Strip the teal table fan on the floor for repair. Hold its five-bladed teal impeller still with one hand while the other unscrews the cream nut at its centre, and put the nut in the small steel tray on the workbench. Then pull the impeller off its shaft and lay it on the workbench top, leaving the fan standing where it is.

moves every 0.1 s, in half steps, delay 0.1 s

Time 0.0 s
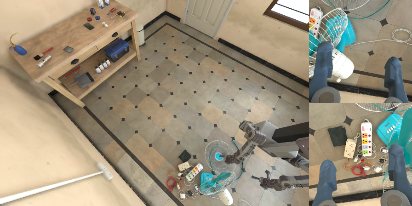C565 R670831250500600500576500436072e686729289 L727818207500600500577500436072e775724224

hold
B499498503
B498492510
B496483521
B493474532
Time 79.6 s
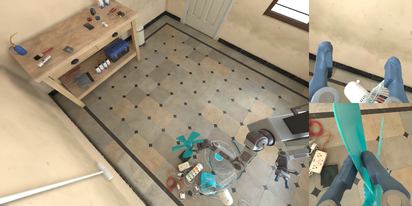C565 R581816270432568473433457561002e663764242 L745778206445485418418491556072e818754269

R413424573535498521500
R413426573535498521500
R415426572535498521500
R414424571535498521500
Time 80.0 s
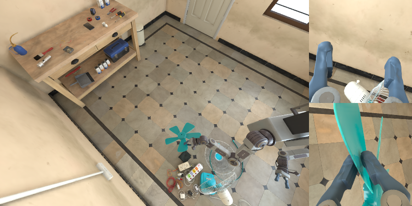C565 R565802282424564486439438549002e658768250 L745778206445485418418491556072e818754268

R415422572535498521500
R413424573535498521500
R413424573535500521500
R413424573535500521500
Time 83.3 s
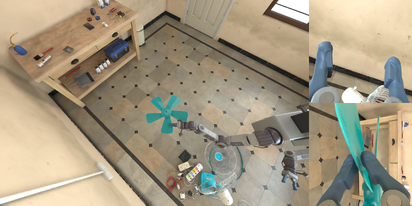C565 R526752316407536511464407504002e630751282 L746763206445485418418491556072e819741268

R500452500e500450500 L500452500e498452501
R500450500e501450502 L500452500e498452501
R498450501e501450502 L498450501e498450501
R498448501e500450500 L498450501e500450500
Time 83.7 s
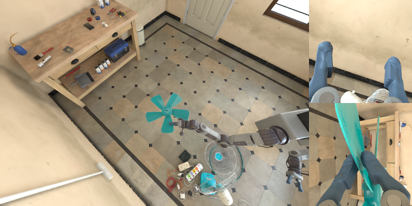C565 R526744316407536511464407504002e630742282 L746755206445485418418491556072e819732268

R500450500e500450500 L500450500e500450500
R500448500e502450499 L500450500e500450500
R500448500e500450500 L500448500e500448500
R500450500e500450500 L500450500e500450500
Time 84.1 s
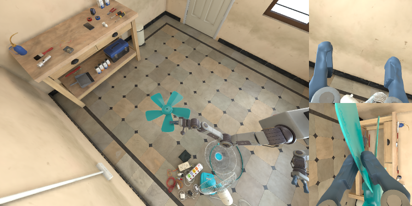C565 R526734316407536511464407504002e630733282 L746745206445485418418491556072e819723268

R500450500e501452502 L500450500e500450500
R500452500e503452501 L500454500e498452501
R500458500e503452501 L500460500e496456502
R500470500e503460501 L500470500e494464501
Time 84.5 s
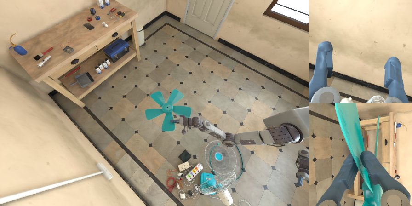C565 R526726316407536511464407504002e630724282 L746737206445485418418491556072e819714268

R500484500 Le496480502
L500494500
hold
hold
hold
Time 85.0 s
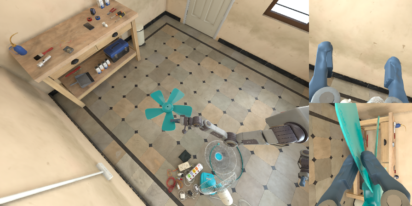C565 R526722316407536511464407504002e630719283 L746733206445485418418491556072e818709269

hold
B499499500
B496497500
R498498501 B492493500
B487489500
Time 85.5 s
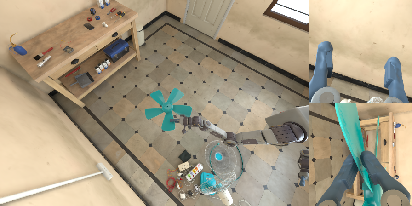C565 R525722316407536511464407504002e630719283 L745733207445485418418491556072e818709269

L496500502 B482485500
B477482500
B473479500
B469475500
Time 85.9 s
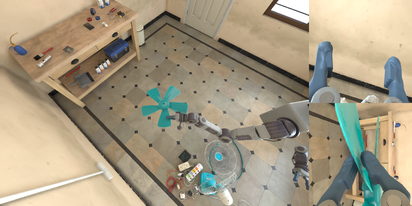C565 R516722323407536511464407504002e623719289 L736733214445485418418491556072e811709275

B465471500
B461468500
B458466501
B455464501
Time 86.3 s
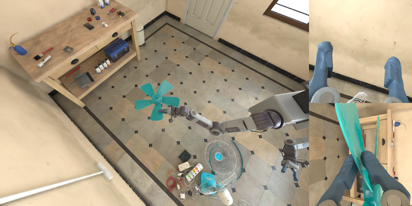C565 R501722337407536511464407504002e608719302 L721733227445485418418491556072e796709288

B453462500
B450459500
B448457500
B446456500
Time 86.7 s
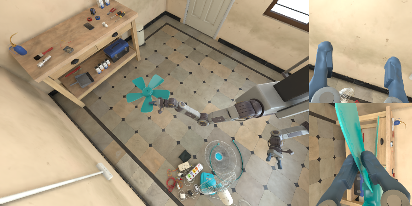C565 R480722354407536511464407504002e588719318 L700733245446485418418491556072e776709305

B444455500
B443454501
B443454501
B443454500
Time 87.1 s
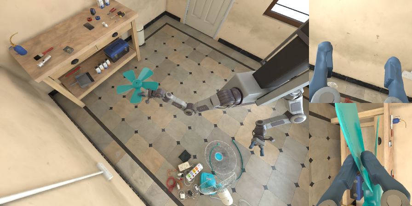C565 R456722374407536511464407504002e564719338 L677733265446485417418491556072e752709325

B443454500
B443454500
B444455500
B446456500
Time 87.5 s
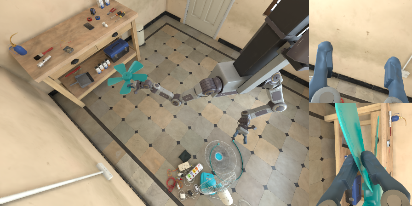C565 R432722395407536511464407504002e540719359 L652733286446485417418491556072e728709346

B448457500
B449459500
B452461501
B455463501
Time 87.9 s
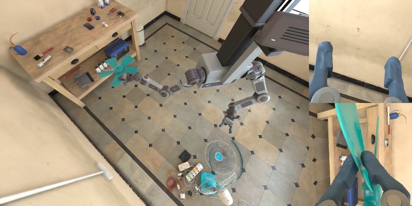C565 R410722413407536511464407504002e517719378 L630733305446485417418491556072e706709365

B458466500
B461469500
B465472500
B469475500
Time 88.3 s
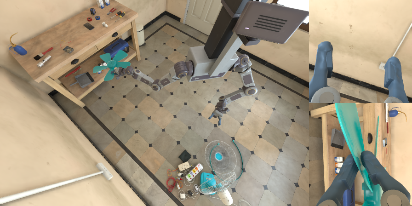C565 R392722428407536511464407503002e499719394 L613733320446485417417491556072e687709380

B473478500
B477481500
B482485500
B486489500
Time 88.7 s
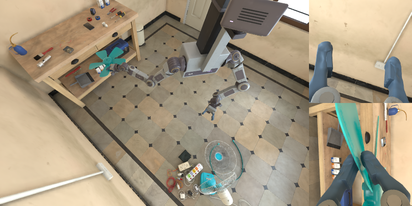C565 R381722437407536511464407503002e487719404 L601733329446485417417491556072e675709391

B491493500
B496497500
B498498500
B495496500
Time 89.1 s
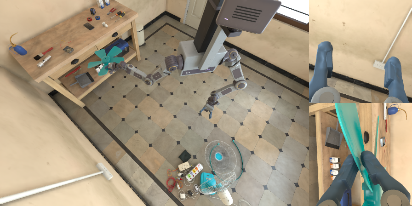C565 R378722440407536511464407503002e483719407 L598733332446485417417491556072e671709394

B490492500
B485488500
B480484500
B476480500
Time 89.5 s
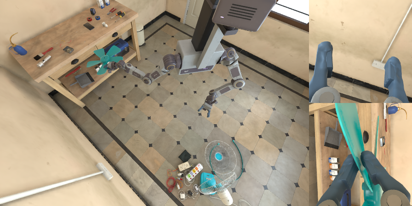C565 R373722444407536511464407504002e479719410 L594733335446485417417491556072e668709397

B472476501
B468473501
B464471500
B460468500
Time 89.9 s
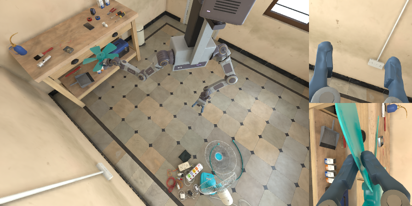C565 R362722452407536511464407503002e467719420 L583733344446485417417491556072e656709407

B457465500
B454462500
B452460500
B450458500
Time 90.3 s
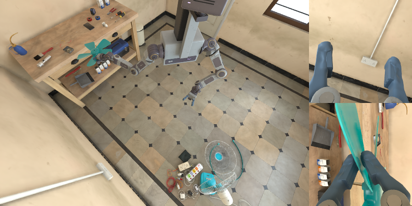C565 R342722470407536511464407503002e449719435 L562733362446485417417491556072e638709422

B448457501
B446455501
B444454500
B443454500
